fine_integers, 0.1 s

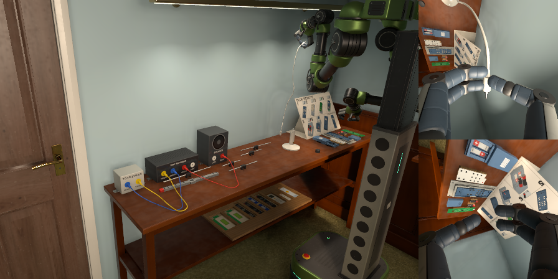R 261 -311 206, 54 -43 -72, 81 51 30, 20, tips 0 -19 130, 12 18 131, -12 18 130. L 491 -63 652, 42 -34 -84, 91 13 39, 1, tips 0 8 126, 12 -9 130, -12 -12 131. Base. Camera -595 1666 820, 68 -63 -37, -67 -74 2
26137,-31064,20569,12687,20118,-1061,2021,0,-1936,12956,1151,1769,13078,-1151,1821,13023,49073,-6317,65189,17659,18772,535,106,0,778,12556,1151,-910,13018,-1152,-1166,13088,0,0,0

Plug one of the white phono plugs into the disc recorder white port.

26285,-31091,20513,12708,20129,-1063,2004,0,-1929,12961,1151,1757,13086,-1152,1810,13030,49291,-6385,65080,17676,18800,541,0,0,-1257,10832,1151,1123,11615,-1152,1033,11583,-4672,1311,331
